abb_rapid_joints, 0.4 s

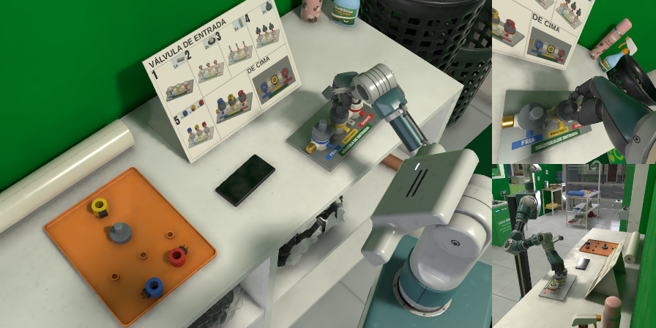R joints -20 39 52 106 29 -81 23, 321 -620 1007, 3 -2 -100, 61 -79 3, 1, tips 5 34 125, 24 55 125, 7 45 69, -10 41 62, -22 41 57. Torso joints 811. Base. Camera 147 392 2127, 23 -54 -81, -91 -41 1
MoveAbsJ [-19.6,39.2,51.6,106.2,29.5,-80.8,22.9], vmax, fine, tool0;
g_MoveTo 0.9;
Set_thumb [4.8,34.1,124.5];
Set_index [24.4,55.0,125.3];
Set_middle [6.6,44.9,69.3];
Set_ring [-9.5,41.4,62.3];
Set_little [-21.7,40.6,56.6];
Set_torso [811.4];
Set_base [0.0,0.0,0.0];

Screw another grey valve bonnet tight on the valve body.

MoveAbsJ [-19.6,39.2,51.6,106.1,29.5,-80.8,22.9], vmax, fine, tool0;
g_MoveTo 0.0;
Set_thumb [17.4,44.1,121.2];
Set_index [19.0,46.7,121.2];
Set_middle [6.6,44.8,69.3];
Set_little [-21.3,40.6,56.3];
Set_base [-0.1,0.0,0.0];
